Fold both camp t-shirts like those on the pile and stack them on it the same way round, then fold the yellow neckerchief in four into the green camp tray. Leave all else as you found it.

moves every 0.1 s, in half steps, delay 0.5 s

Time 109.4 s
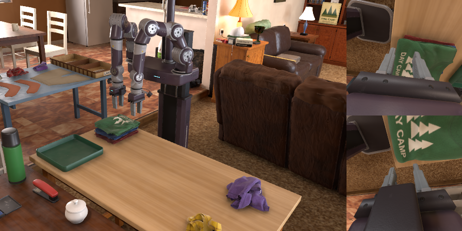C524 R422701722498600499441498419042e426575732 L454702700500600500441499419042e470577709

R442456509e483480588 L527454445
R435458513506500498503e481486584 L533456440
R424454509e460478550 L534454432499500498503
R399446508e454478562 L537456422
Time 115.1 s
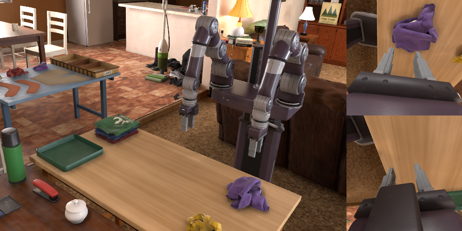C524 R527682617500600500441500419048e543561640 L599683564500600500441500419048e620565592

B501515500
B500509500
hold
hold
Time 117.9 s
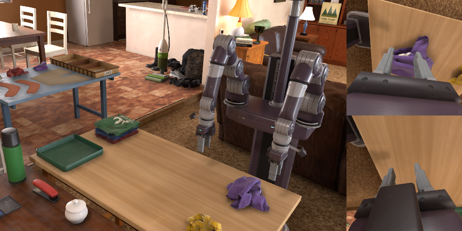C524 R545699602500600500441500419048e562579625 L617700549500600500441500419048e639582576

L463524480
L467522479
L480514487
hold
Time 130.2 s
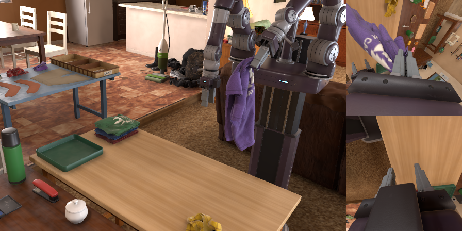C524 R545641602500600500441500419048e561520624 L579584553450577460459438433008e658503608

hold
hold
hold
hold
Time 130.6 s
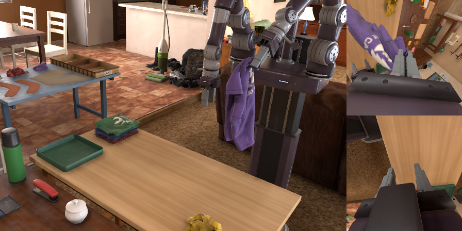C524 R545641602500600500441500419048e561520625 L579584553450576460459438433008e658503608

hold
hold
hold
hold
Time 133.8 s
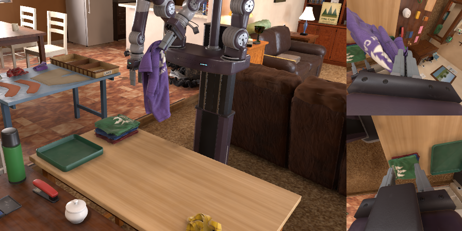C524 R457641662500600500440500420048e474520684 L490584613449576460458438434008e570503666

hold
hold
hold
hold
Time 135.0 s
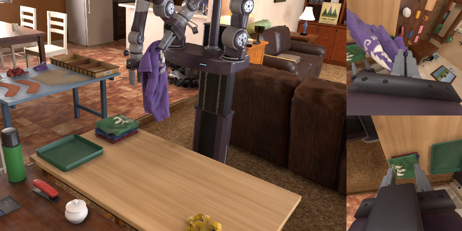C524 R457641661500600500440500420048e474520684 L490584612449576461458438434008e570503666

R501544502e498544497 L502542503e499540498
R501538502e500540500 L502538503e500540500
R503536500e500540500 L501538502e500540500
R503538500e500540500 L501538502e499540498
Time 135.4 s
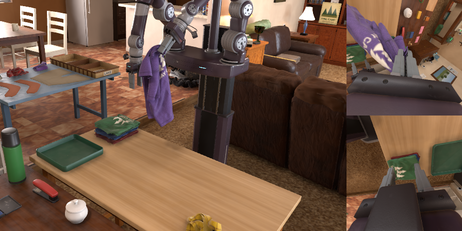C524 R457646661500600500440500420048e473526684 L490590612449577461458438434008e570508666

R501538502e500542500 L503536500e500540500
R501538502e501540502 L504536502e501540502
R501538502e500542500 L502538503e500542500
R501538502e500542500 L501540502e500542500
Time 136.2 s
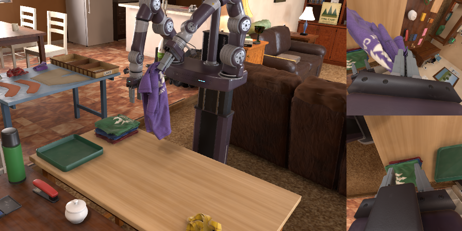C524 R457666662500600500440500420048e473545683 L490609612449576461458438434008e569526666

R503510500e504514505 Le504518502
R502502503
hold
hold
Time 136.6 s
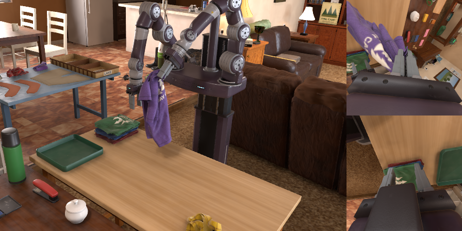C524 R457675662500600500440500420048e473554683 L490618613449576461458438434008e569536666

hold
hold
hold
hold
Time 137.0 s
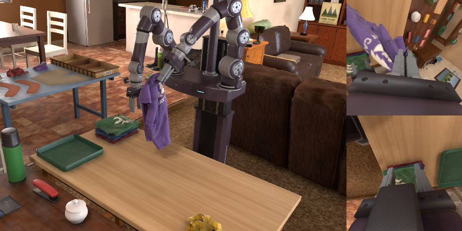C524 R457678662500600500440500420048e474558684 L490621613449576461458438434008e570540667

hold
hold
hold
hold
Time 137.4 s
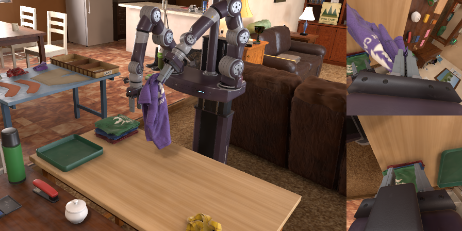C524 R457678662500600500440500420048e474558684 L490622613449577461458438434008e570540666

hold
hold
hold
hold
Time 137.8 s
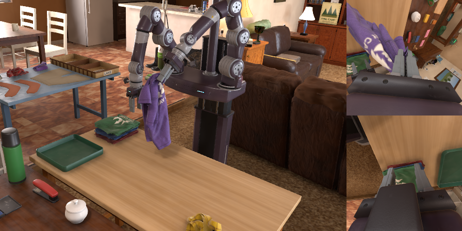C524 R457678662500600500440500420048e474558684 L490622613449576461458438434008e570540666

R484498515 L462500526503500500500
R466498528 L423500551507502502500
R460500533 L416502557507502502500
R464500528500498500500 L427504553507502502500
R473498524 L443504541508502504500
R479498519 L459506532508502504500
R487498513 L476508518508502504500
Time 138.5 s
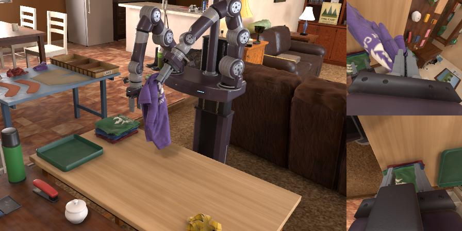C524 R455678663500600500440500420048e473558685 L487622615449577461458439433008e568541666

R495498506 L489510509507502502500
R500500503 L506516498506502498500
L519524488505500496500
R502502499 L530530480504500495500
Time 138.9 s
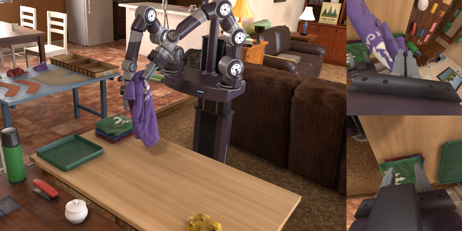C524 R447678669501600500441500419048e467558690 L469623626448579467458442430008e557544665

R502502499 L539534475504500495500
R502502499 L540536474502500493500
R502504499 L542536473504500492500
R503504498 L542534470504500492500
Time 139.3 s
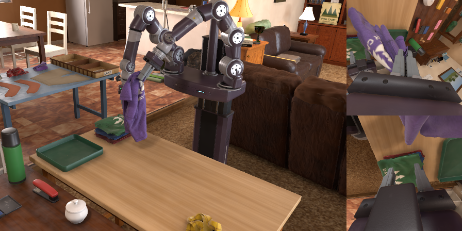C524 R445678670500600500441500419048e466558690 L467626627448580471457445428008e555545664

R504504495500500500503 L546532467503500490500
R507506492 L552532465504498489500
R510506490 L555530463504498489500
R512506486 L557530459503500490500
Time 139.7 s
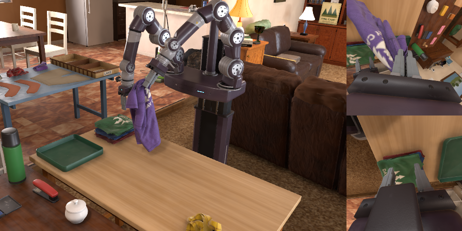C524 R445679670500600500441500419048e465559690 L474634622451583473454449427008e554545661

R513506485500500500503 L558532458503500490500
R513508485 L560532459504498489500
R515508483 L558534460503498488500
R515508483 L555534460501500489500
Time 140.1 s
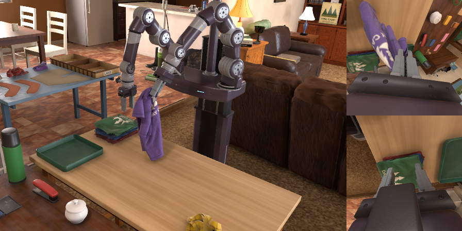C524 R445681669500600500441500419051e465560688 L484641615457587476451455425008e554546657

R517506482500500500505 L554536461503500490500
R515506481 L553540464504498489500
R515506481 L547538469504500489500
R510504490 L528522481
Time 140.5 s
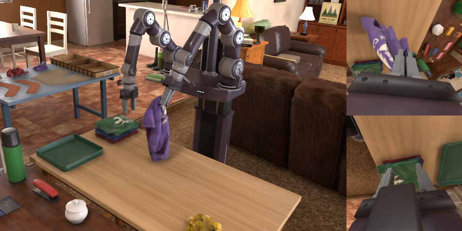C524 R448682665500600500441500419054e466562685 L496649606464591479448461424008e556548651

L511506494
R502498503 L502500503499498498500
hold
L500498503499500498500
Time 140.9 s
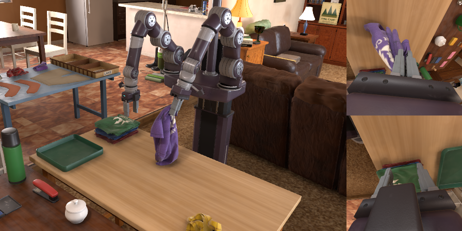C524 R451684661500600501441501419059e468563682 L508657597471594481446468422008e556552644

hold
hold
R502498499500500500505 L506500498
R510502490 L521518489502500496500
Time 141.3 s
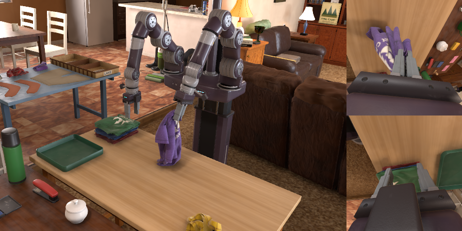C524 R452685659500600501441501419059e469564680 L511660595473595482445470422008e556553641

R519506478498500501505 L537538476504500492500
R524506472 L542548470505500491500
R525506470500500500504 L544552469504500489500
R525506470 L542552470503500490500
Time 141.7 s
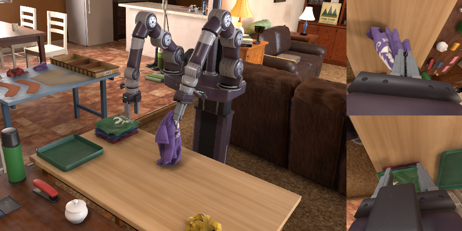C524 R452685659500600500441501419059e469564680 L511660595474595482445470422008e555553641

R525506470500500500505 L540550474503498490500
R525506470 L540550474503498490500
R527504469499498498504 L540552474503500490500
R527504469 L539552475504500492500
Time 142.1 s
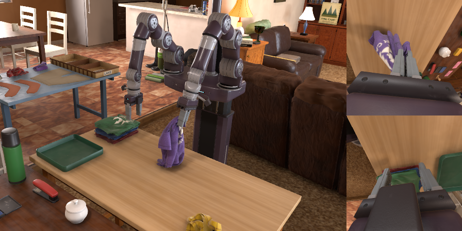C524 R455686655500600500441500419068e471565677 L517667590478596484444475421008e555557635

R527506469500500500505 L538550474504500492500
R526506468 L538550474504500492500
R526504468497500500504 L536552475504500495500
R525504470 L535552476504500495500
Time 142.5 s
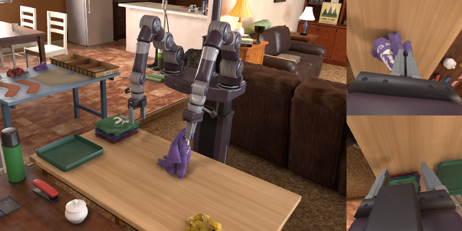C524 R460688648500600501441500419077e475568673 L526679584485598487443481420008e554565626

R525504470500500500504 L534550479502498493500
R524502472 L531548481502498493500
R522502476 L527546482504500495500
R520502480 L525544483504500495500
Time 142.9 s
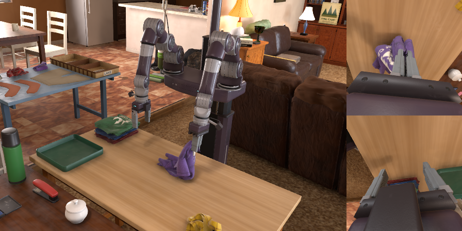C524 R467690640500600501441500419090e480571668 L535693577492599492441489420008e556577614

R517502482 L523544485502500496500
R515502483 L520542487500500497500
R515502483 L519540488500500497500
R515502483 L519538488500500497500
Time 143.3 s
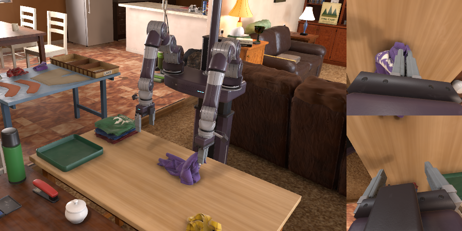C524 R473691633500600501441501419094e485573665 L543704572496600495441494419008e558588608

R513500485 L517538489502500499500
R511500489 L515538491503500498500
R510500493 L515534493
R505500496 L509520498
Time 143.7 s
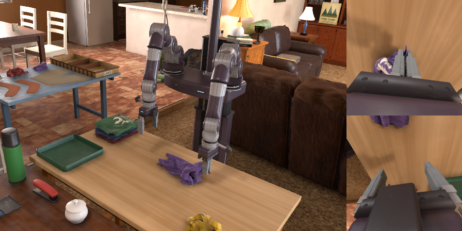C524 R476691629500600501441501419094e487575663 L547713568498600498441497419008e559596604

L501504502
R500498503
hold
hold
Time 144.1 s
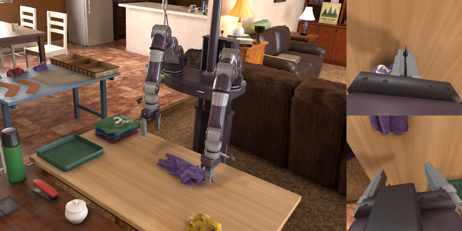C524 R479692625500600501441501419094e489577661 L551722566499600500441500419008e561605601

hold
hold
L498496504
hold
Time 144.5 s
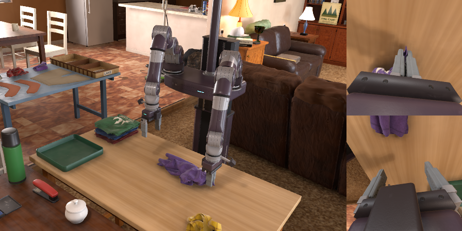C524 R480692624500600501441500419094e489577661 L552725565500600500441500419008e562608600

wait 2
R524508495
R548518483
R555520480 L501498502
R557520482
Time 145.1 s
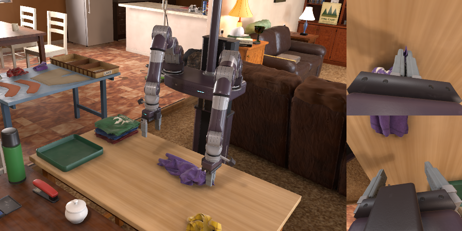C524 R480692624500600501441500419094e489577661 L552725565500600500441500419008e562608600

R555520483497500500500
R555522483
R554522481
R554520481
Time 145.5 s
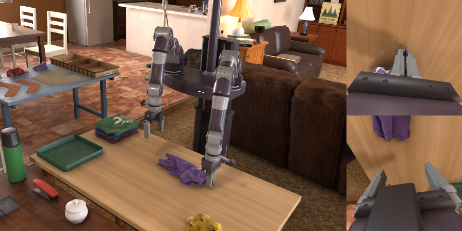C524 R485694622500600501441500419094e493579659 L552725565500600500441500419008e562608600

R555520480
R552518483
R531510491
R509502498
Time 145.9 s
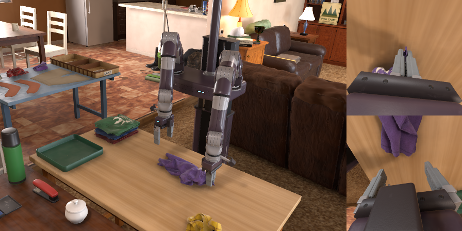C524 R497699618500600500441500419094e501584656 L552725565500600500441500419008e562608600

hold
hold
hold
hold
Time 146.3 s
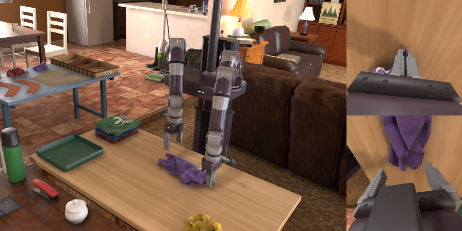C524 R509704613499600500441500419094e509590654 L552725565500600500441500419008e562608600

L500498503500500500509
R498498504 L500496503500500500525
R495498506
R492498506 L501494502500500500514
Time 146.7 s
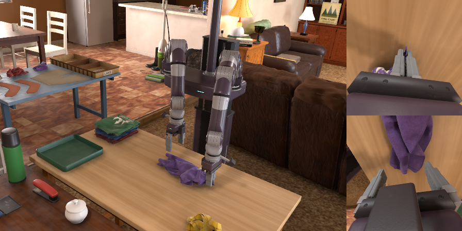C524 R510704613500600500441500419094e509591653 L552725565500600500441500419008e562608600

R490498507 L501492502
R485498509500500500491 L501484502500500500511
R471498515 L503462500
R456498521500500500493 L503438500499500498512
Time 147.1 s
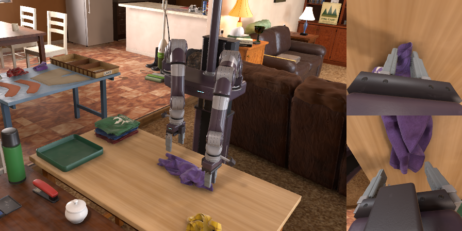C524 R510704613500600500441500419094e509591653 L552725565500600500441500419033e562608600

R445498527 L501420502
R439498529500500500493 L501416502502500499509
R440498526 L498428504
R443500524500500500492 L491446512502500499508
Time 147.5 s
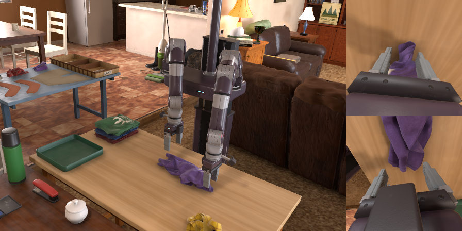C524 R507704614500600500441500419085e508590654 L552723565500600500441500419058e562606600

R444504523 L470458530
R447508523501500502492 L448466547500500500507
R455508520 L435476560
R464508515498502501497 L432484562
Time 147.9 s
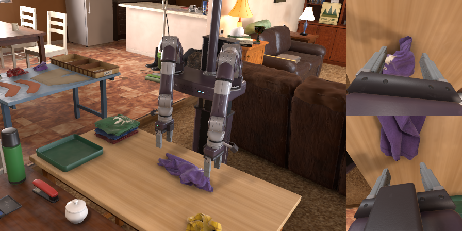C524 R493704620500600500441500419072e498587655 L552705565500600500441500419079e563590604

R477508510 L437494559
R485508507500500500497 L439500555
R491506505 L440508554
R492506503500500500497 L442512552501500502500
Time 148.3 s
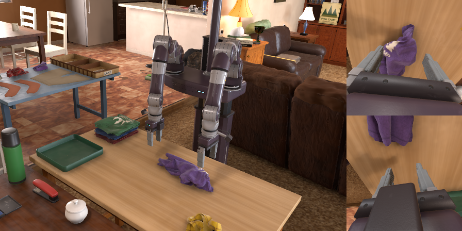C524 R483706623500600500441500419056e491588656 L544698571500600499441500419094e559584609

R494504502 L440518554
R495504504 L443522551
L464514532
L489504511
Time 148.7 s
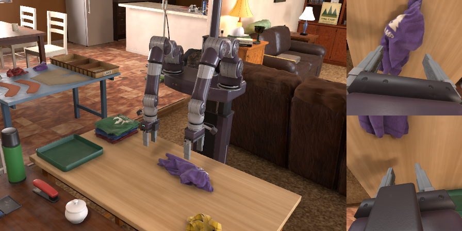C524 R478708625501600500441500419050e487590656 L529698585501600499441500419094e547580617

hold
hold
hold
hold
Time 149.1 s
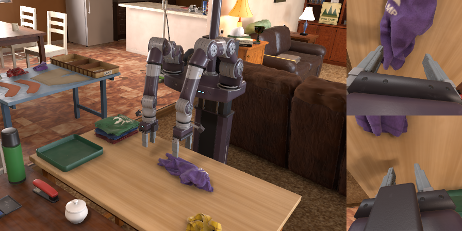C524 R477709625501600500441500419047e486591656 L518701594501600500441500419094e540583620

R523508485500500500497 L517496489
R546518467 L535496476
R552522465 L541496471
R547522469498500501497 L539496472
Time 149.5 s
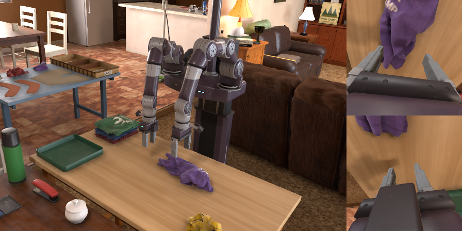C524 R477709625501600500441500419047e486591656 L518702594500600500441500419094e539583621

R538522474 L536494475500500500500
R528520481 L534494479
R519520488 L531494481
R511520494 L530494480
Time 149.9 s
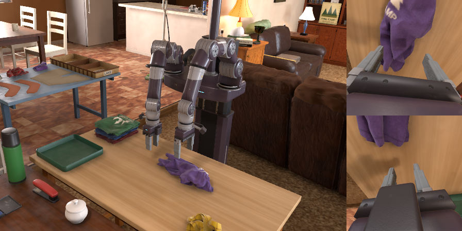C524 R483712620500600500441500419044e490594654 L522701591500600500441500419094e542583619

R508520497 L528494481
R508520497 L527494482
R504522499 L523492485
R503520500 L522494486
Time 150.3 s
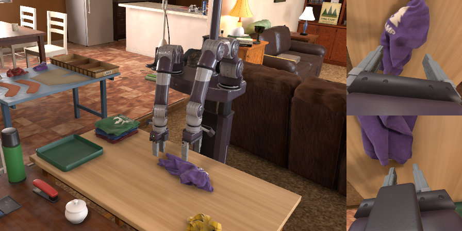C524 R491718615500600500441500419041e496602651 L531701584500600500441500419094e549583615

R501510502 L512496493
hold
hold
hold
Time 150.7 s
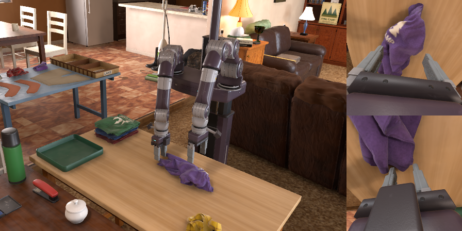C524 R493722613500600500441500419041e497605650 L537700580500600500441500419094e552582613

hold
R501504504
R499508506
R499510506
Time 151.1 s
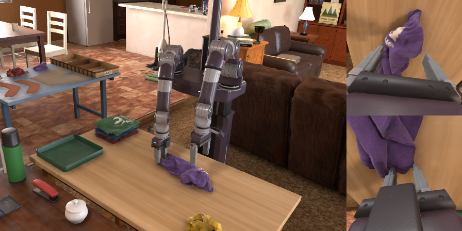C524 R493724613500600500441500419041e498608650 L539699578500600500441500419094e554582612

R499510506
R500510507
R499510506501498502500
hold
